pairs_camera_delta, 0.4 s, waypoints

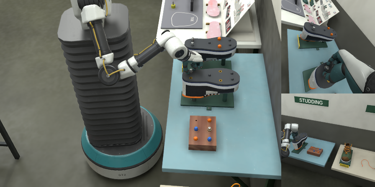R 241 -112 1734, 9 71 70, 80 -47 38, 15, tips 15 26 124, 15 67 125, 6 44 74, -10 40 66, -21 39 60. Base. Camera 1338, -8 -71 -70

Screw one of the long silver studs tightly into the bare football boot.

position x=+0 y=+1 z=+0 rotation rx=-0.1 ry=+0.1 rz=+0.8 grip=-14 thumb thumb_x=+2 thumb_y=+20 thumb_z=-5 index index_x=+3 index_y=-18 index_z=-6 middle middle_x=+0 middle_y=+0 middle_z=-3 ring ring_x=+0 ring_y=+0 ring_z=-3 little little_x=+0 little_y=+0 little_z=-3 | base forward=+0 left=+0 turn_left=+0.0
